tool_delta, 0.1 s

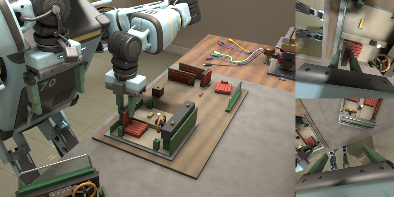R -190 372 624, 0 100 0, -62 0 -78, 110. L -52 526 810, 1 100 0, 88 -1 -48, 28. Base. Camera 609, 1 51 86, 100 -2 0

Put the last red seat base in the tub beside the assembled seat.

R500500500 L502501475500500500500
